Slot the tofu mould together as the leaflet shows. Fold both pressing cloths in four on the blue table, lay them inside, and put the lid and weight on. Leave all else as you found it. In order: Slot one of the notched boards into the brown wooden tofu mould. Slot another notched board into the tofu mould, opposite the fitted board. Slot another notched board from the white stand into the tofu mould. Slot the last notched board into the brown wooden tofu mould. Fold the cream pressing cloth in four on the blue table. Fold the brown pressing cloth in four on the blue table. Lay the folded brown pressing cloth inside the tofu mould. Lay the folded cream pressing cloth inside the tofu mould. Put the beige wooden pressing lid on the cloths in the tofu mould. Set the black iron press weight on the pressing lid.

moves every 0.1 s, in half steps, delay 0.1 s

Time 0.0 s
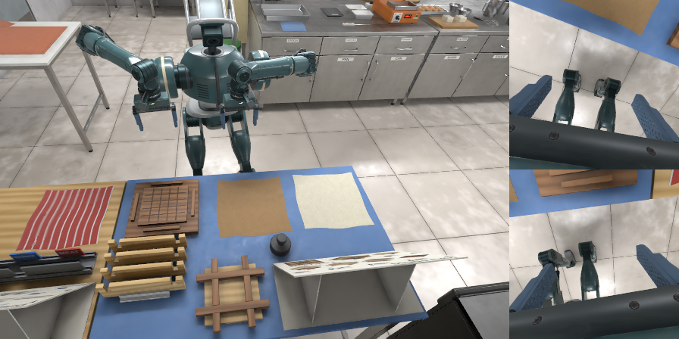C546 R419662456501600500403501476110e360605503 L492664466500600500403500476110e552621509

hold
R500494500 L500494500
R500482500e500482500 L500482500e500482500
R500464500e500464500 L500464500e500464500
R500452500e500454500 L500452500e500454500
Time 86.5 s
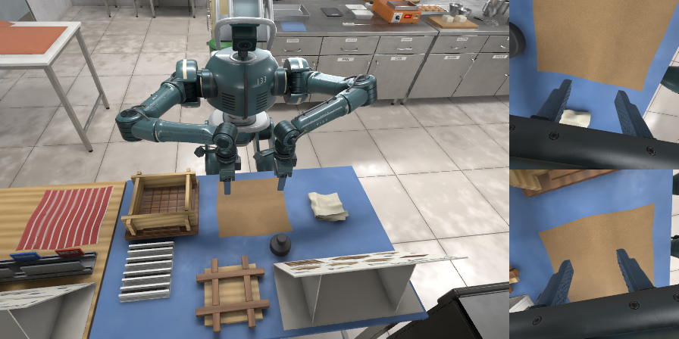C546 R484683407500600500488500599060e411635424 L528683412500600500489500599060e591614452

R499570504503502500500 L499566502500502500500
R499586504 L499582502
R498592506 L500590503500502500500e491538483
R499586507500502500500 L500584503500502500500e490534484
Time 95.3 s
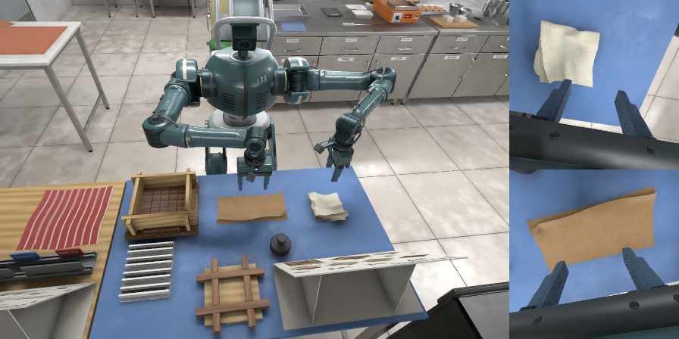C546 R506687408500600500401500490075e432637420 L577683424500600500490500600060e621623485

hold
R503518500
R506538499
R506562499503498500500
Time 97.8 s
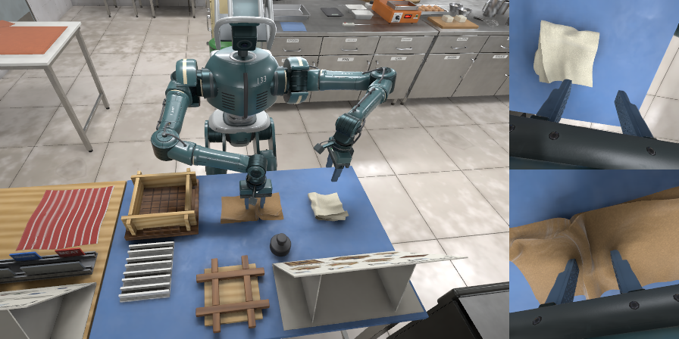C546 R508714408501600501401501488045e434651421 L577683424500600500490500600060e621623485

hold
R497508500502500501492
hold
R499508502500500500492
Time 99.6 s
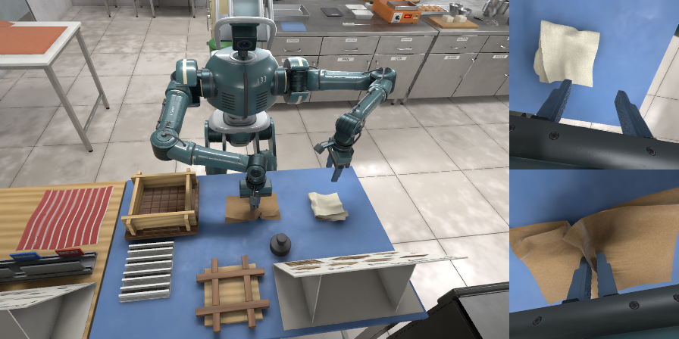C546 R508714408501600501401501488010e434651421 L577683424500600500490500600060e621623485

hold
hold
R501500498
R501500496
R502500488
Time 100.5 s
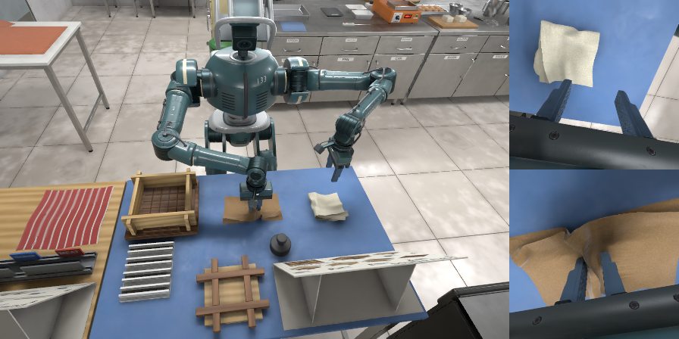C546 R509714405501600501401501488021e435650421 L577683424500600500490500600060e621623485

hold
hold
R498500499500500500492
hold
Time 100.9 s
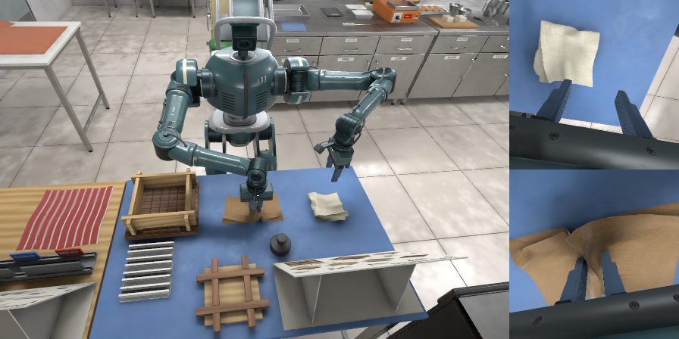C546 R509714404501600501401501488021e436650421 L577683424500600500490500600060e621623485

R500500500500500500494
hold
R500500500500500500496
hold
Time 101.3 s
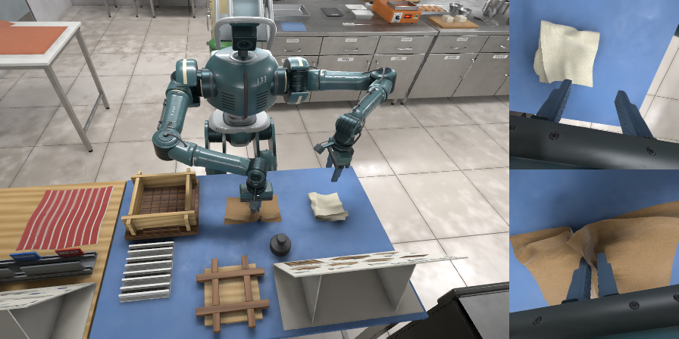C546 R509714404501600501401501488010e436650421 L577683424500600500490500600060e621623485

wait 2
R500502500500500500497
R500504500500500500497
R500506500500500500497
R500508500500500500497
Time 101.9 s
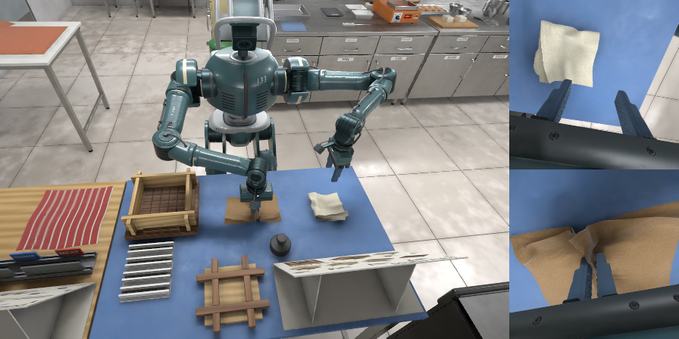C546 R509714404501600501401501488008e436650421 L577683424500600500490500600060e621623485

R500508500
R500508500500500500540
R500508500500500500540
R499506502502500501540
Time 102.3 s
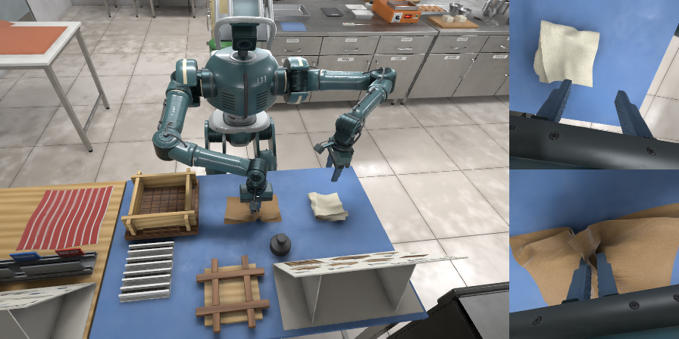C546 R509714404501600501401501488015e436651421 L577683424500600500490500600060e621623485

R499506502502500501540
R499506502500500500540
R500506500500500500535
hold
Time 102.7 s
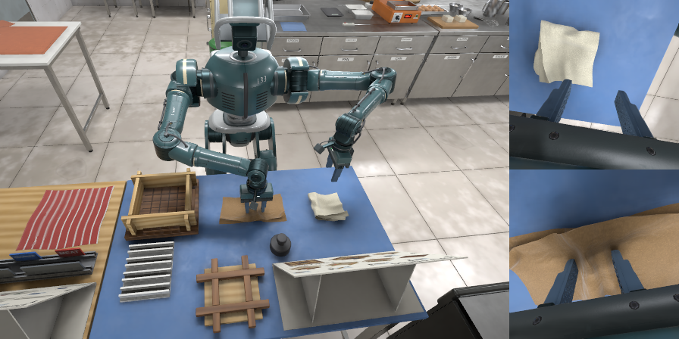C546 R509714404501600501401501488051e436651421 L577683424500600500490500600060e621623485

hold
R497506500
hold
R497504500
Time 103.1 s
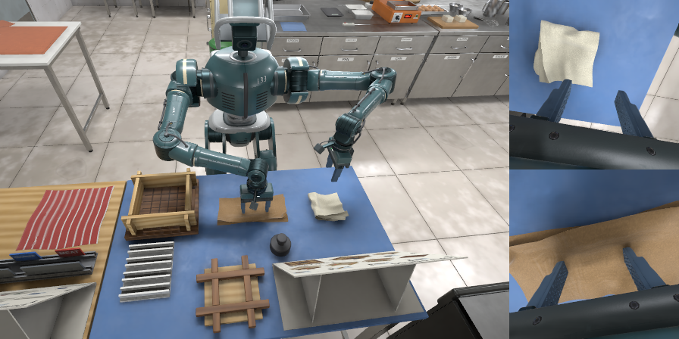C546 R509714404501600501401501488077e436651421 L577683424500600500490500600060e621623485

R499490502
R499472502500502500496
R499442504500500500497
R500422510500500500500
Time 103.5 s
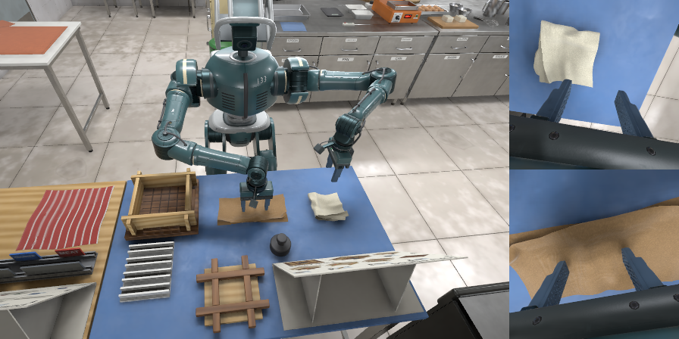C546 R509710404501600501401501489073e435649420 L577683424500600500490500600060e621623485

R500410513
R499412514
R498428512
R500448510
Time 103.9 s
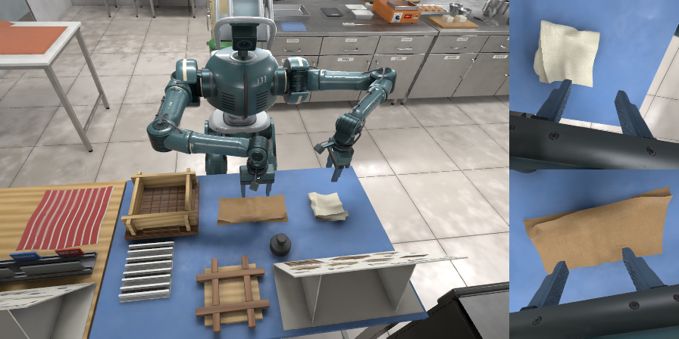C546 R509692407501600500401501488074e434641420 L577683424500600500490500600060e621623485

R501474506
hold
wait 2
R500500500
R500510500
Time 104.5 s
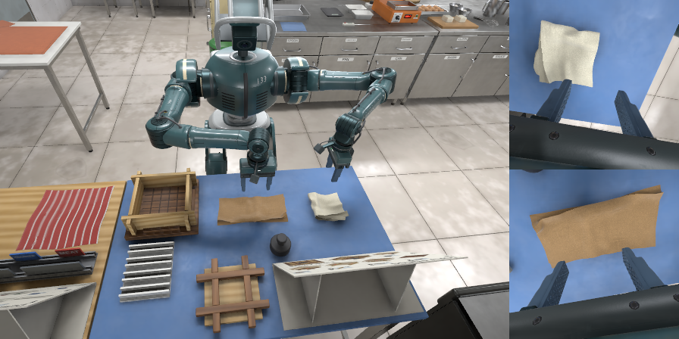C546 R508687407501600501401501488074e434637420 L577683424500600500490500600060e621623485

R501524498
R505548497500502500500
R509572495500504500500
R509582495
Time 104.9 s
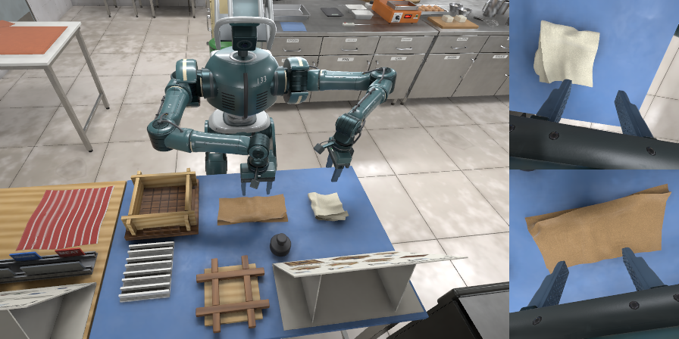C546 R509694407501600501401501489074e435640420 L577683424500600500490500600060e621623485

R507580495500502500500
R504568498
R503554500500502500500
R501536498
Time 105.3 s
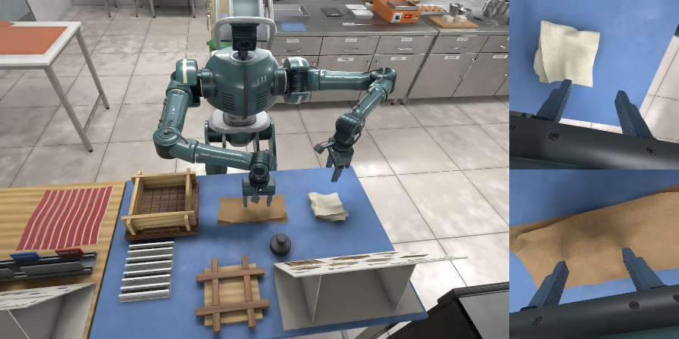C546 R511710406501600501400501491074e437648420 L577683424500600500490500600060e621623485

R500522500
R500514500
R500508500
hold
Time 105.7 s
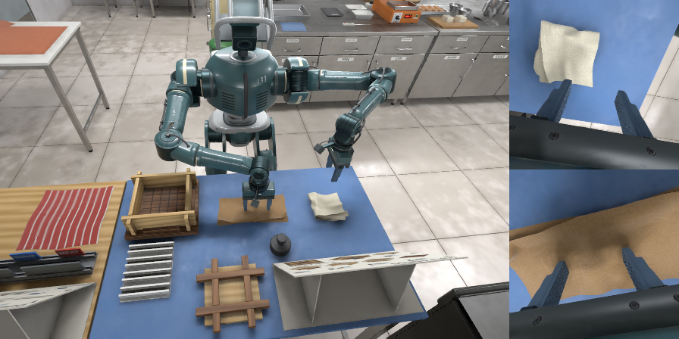C546 R511714406501600501400501492074e437651421 L577683424500600500490500600060e621623485

hold
R500508500500500500500
R500508500500500500492
hold
R499508502500500500492
hold
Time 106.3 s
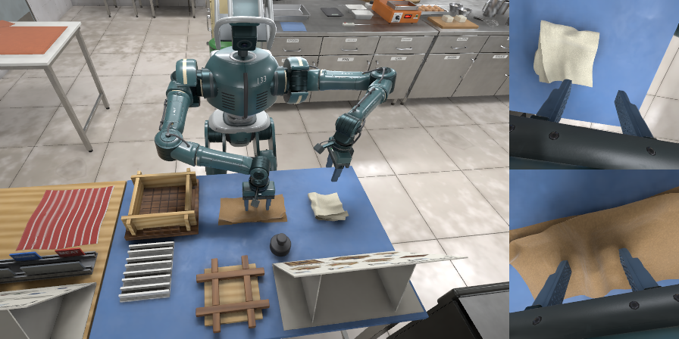C546 R511714406501600501400501492067e437651421 L577683424500600500490500600060e621623485

R497508500500500500492
hold
R499508502502500501492
hold
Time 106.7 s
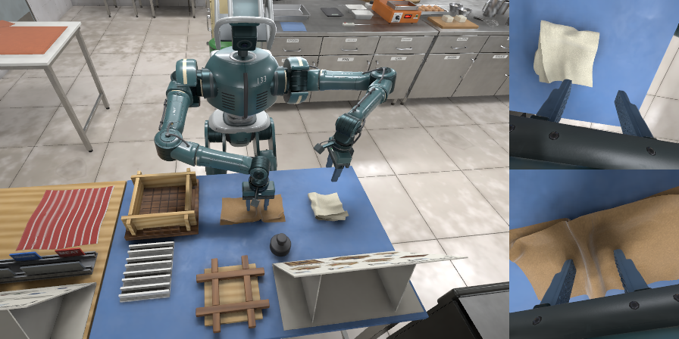C546 R511714406501600500400501492053e437651421 L577683424500600500490500600060e621623485

R499508502500500500492
hold
R497508500502500501492
hold
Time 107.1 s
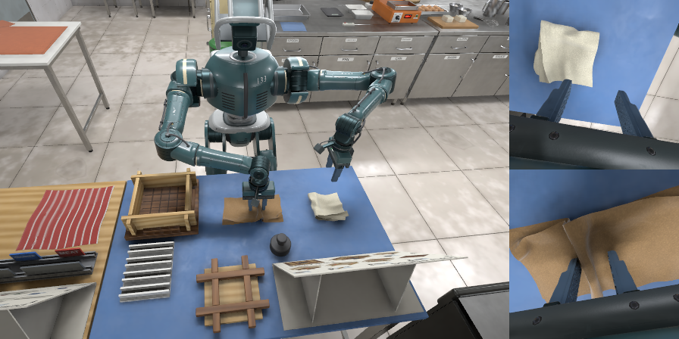C546 R511714406501600500400501492038e437651421 L577683424500600500490500600060e621623485

R500508500500500500492
hold
R497508500502500501496
hold
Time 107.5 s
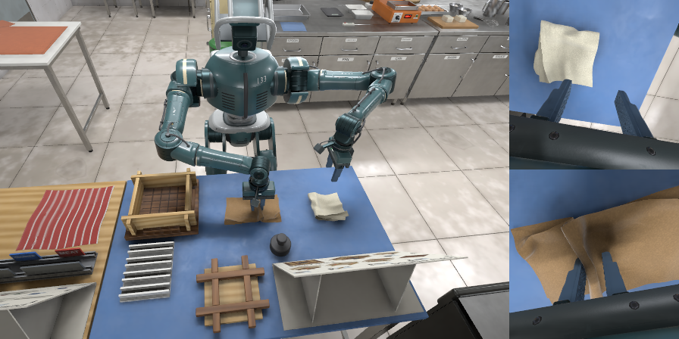C546 R511714406501600500400501492023e437651421 L577683424500600500490500600060e621623485

R499506502
R499502502500500500500
R499496502500500500492
hold
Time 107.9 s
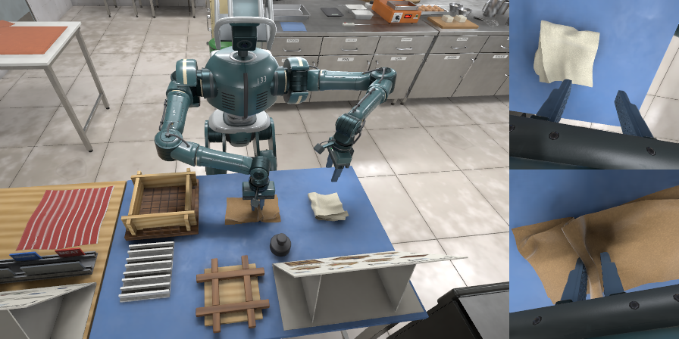C546 R511714406501600501400501492015e437651421 L577683424500600500490500600060e621623485

R500496500500500500495
hold
hold
hold
R498500499500500500511
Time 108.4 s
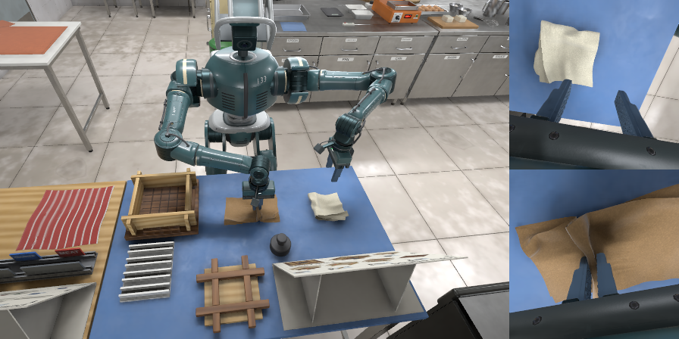C546 R511714406501600501400501492009e437651421 L577683424500600500490500600060e621623485

hold
R500500500
hold
R501500498
R499500494
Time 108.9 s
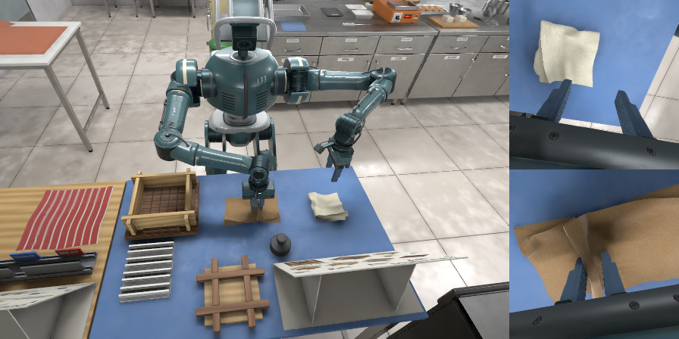C546 R511714406501600501400501492020e437651421 L577683424500600500490500600060e621623485

R502500488
R501500483
R502500481
R501500486
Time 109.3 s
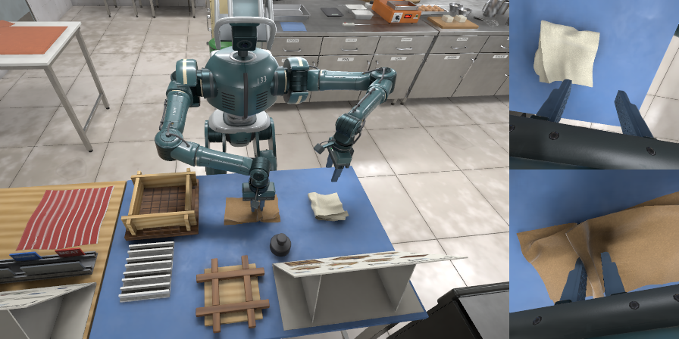C546 R511714404501600501400501492020e437651421 L577683424500600500490500600060e621623485

R500500490
hold
hold
R500500500500500500492
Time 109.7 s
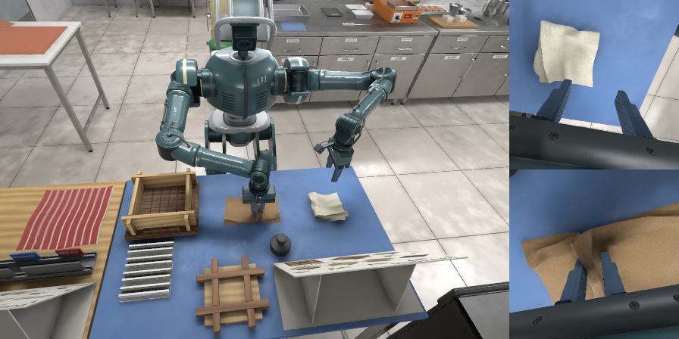C546 R511714402501600501400501492020e438650421 L577683424500600500490500600060e621623485

hold
R500500500500500500494
R500500500500500500495
hold
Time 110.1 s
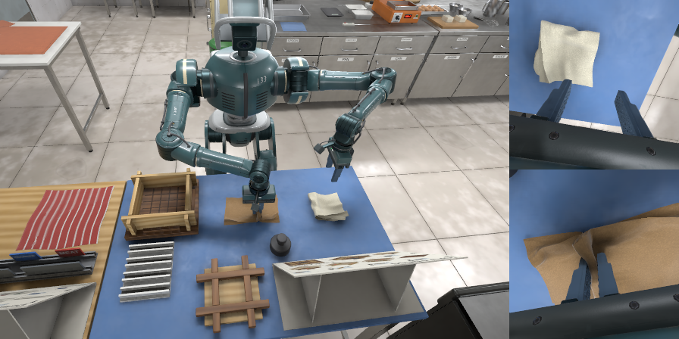C546 R511714402501600501400501492011e438650421 L577683424500600500490500600060e621623485

hold
R500500500500500500496
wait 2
R500502500
R500504500
R500506500
R500506500
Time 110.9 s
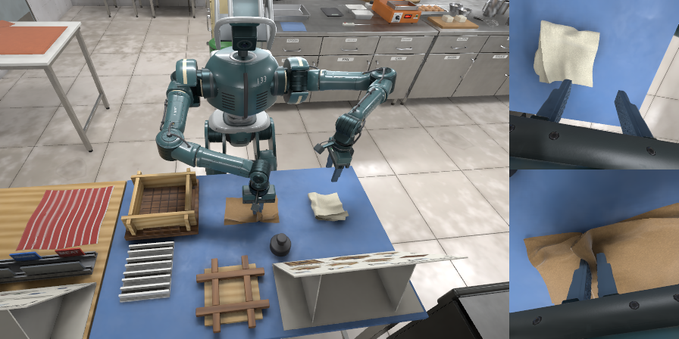C546 R511714402501600501400501492010e438651421 L577683424500600500490500600060e621623485

R500506500
R500506500500500500540
R500506500500500500540
R499506502500500500540
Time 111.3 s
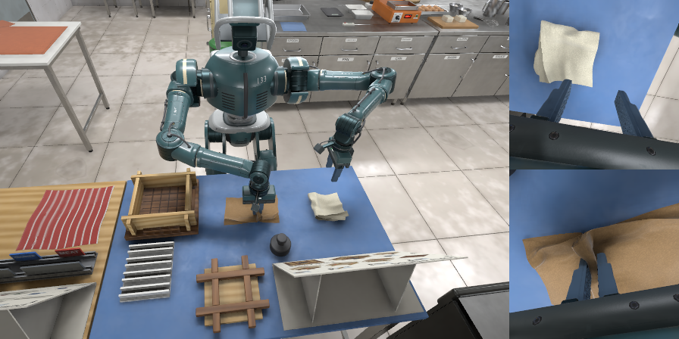C546 R511714402501600501400501492015e438651421 L577683424500600500490500600060e621623485

R499506502500500500540
R497506500502500501540
R498506499502500501535
hold
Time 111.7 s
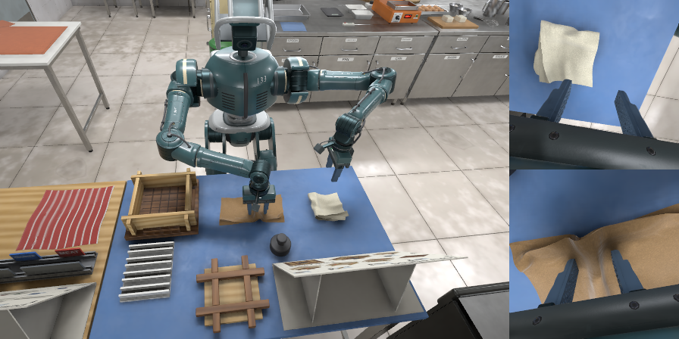C546 R511714402501600501400501491051e438651421 L577683424500600500490500600060e621623485

hold
hold
hold
R499504502
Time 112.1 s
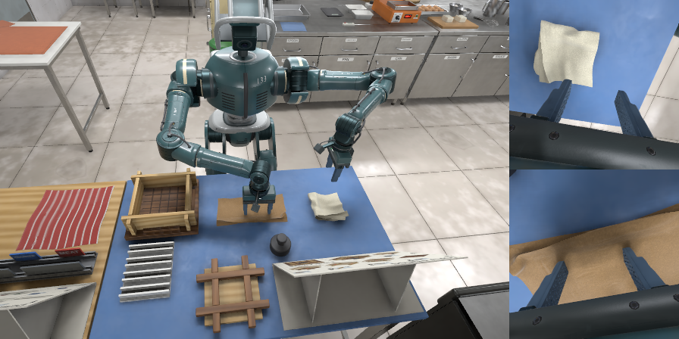C546 R511714402501600501400501492076e439651421 L577683424500600500490500600060e621623485

R499490502
R499472502500500500497
R499442504500500500497
R500422510
R500410513500500500500
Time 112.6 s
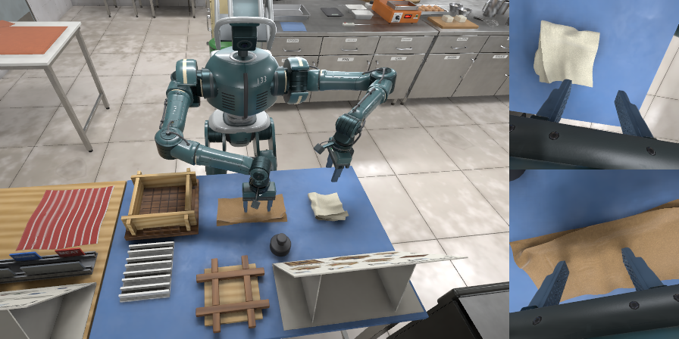C546 R511708402501600501400501491074e438648420 L577683424500600500490500600060e621623485

R500412516
R500428513
R498448509
R499474504
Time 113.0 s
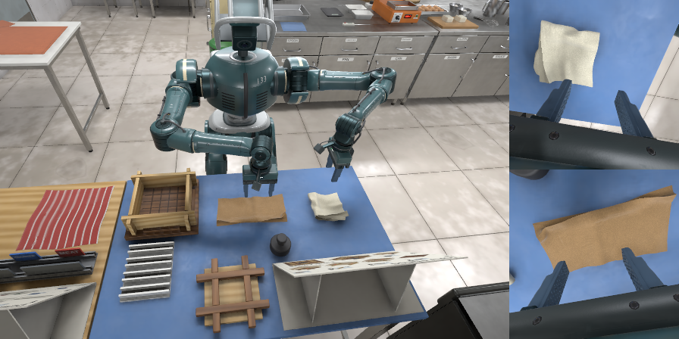C546 R511690405501600501400501491074e437639420 L577683424500600500490500600060e621623485

hold
hold
hold
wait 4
R499518502
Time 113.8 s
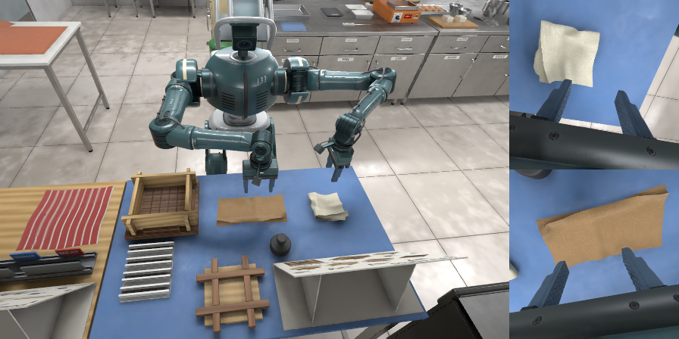C546 R511687406501600501400501491074e437637420 L577683424500600500490500600060e621623485

R494538501
R490562500
R487578500
R488582503
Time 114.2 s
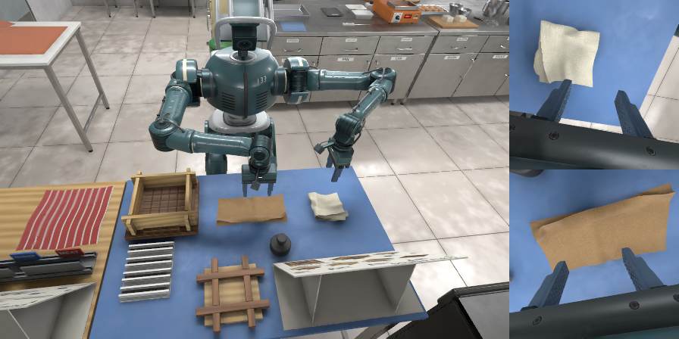C546 R510694406501600501400501491074e436641420 L577683424500600500490500600060e621623485

R489574501
R493560499
R497546500
R500530500
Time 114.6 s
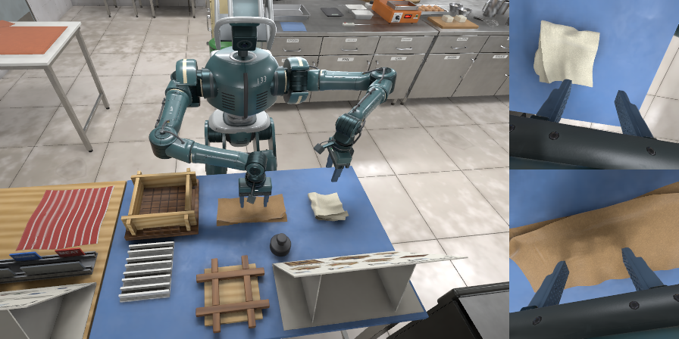C546 R508710406501600501400501491074e434649420 L577683424500600500490500600060e621623485

R500518500
R500510500
R500508500
hold
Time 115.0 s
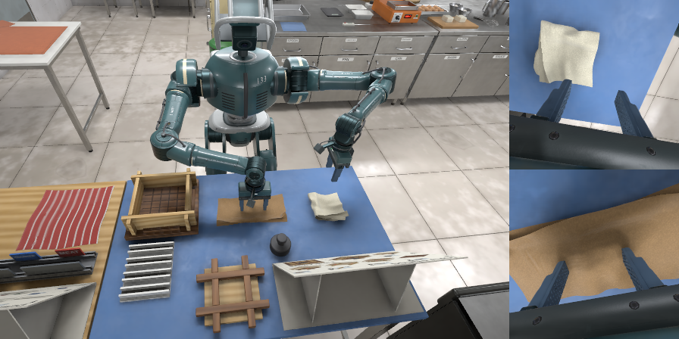C546 R508714406501600501400501491074e434651421 L577683424500600500490500600060e621623485

hold
hold
R500508500500500500492
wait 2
R499506502500500500492
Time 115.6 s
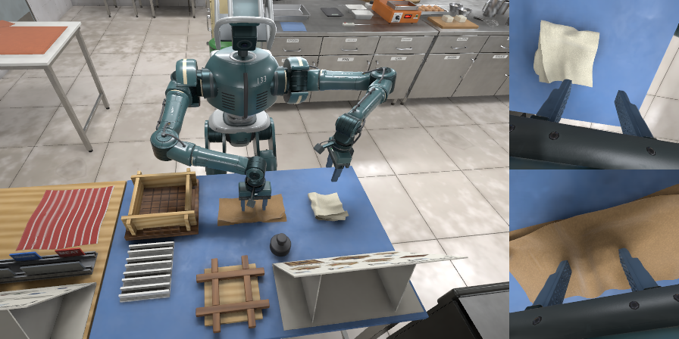C546 R508714406501600500400501491066e434651421 L577683424500600500490500600060e621623485

hold
R497508500502500501492
hold
R499508502500500500492
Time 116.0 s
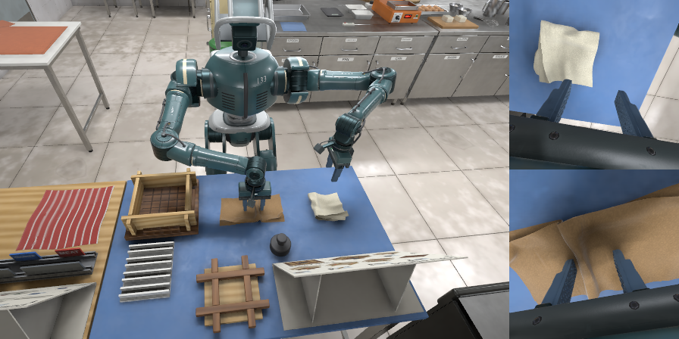C546 R508714406501600501400501491051e434651421 L577683424500600500490500600060e621623485

hold
R499508502502500501492
hold
R500506500500500500492
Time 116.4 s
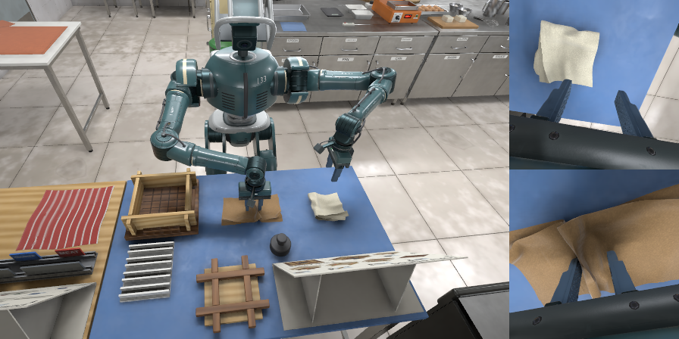C546 R508714406501600501400501491036e434651421 L577683424500600500490500600060e621623485

hold
R497508500500500500492
hold
R499508502502500501497
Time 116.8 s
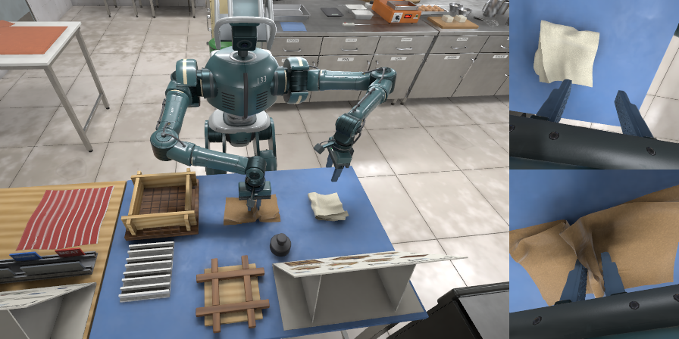C546 R508714406501600500400501491021e434651421 L577683424500600500490500600060e621623485

R499508502502500501490
hold
R497508500500500500508
hold
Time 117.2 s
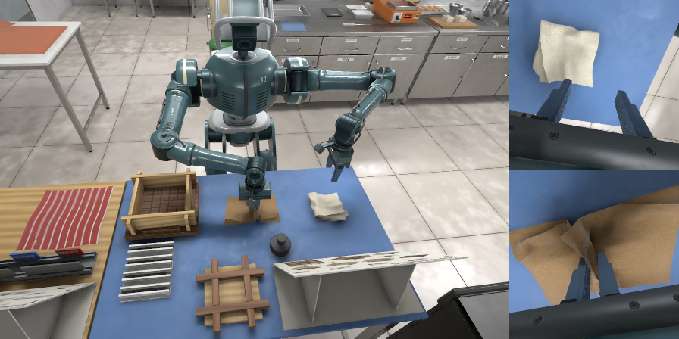C546 R508714406501600500400501491012e434651421 L577683424500600500490500600060e621623485

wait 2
R499506502
R499502502
R499498502502500501492
hold
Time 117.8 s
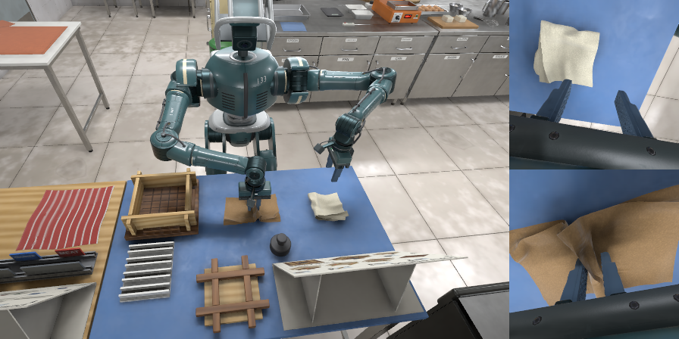C546 R508714406501600500400501491020e434651421 L577683424500600500490500600060e621623485

R500498500500500500493
R500498500500500500495
R498498499500500500497
R500500500500500500497
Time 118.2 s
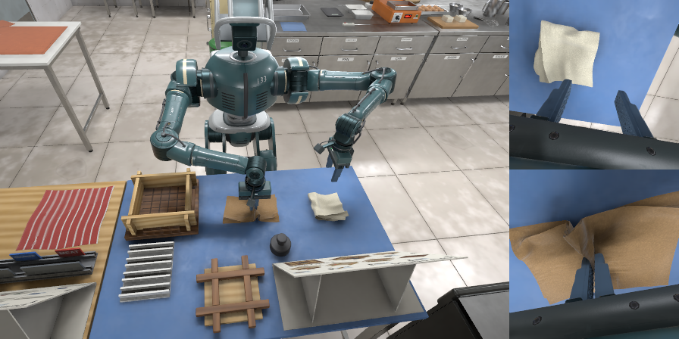C546 R507714406501600501400501491003e434651421 L577683424500600500490500600060e621623485

R500500500
hold
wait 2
R508488499
R519472502
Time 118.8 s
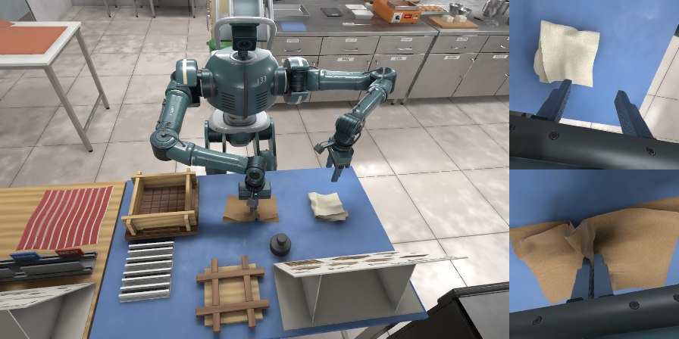C546 R507714406501600501400501491003e434651421 L577683424500600500490500600060e621623485

R532452502
R540440504
R545432505
R546432503
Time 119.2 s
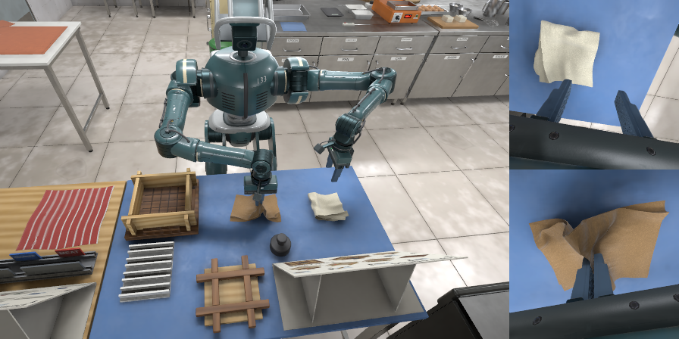C546 R513705406501600501400501491003e439646420 L577683424500600500490500600060e621623485

R546432503
R543434504
R534448502
R524464502
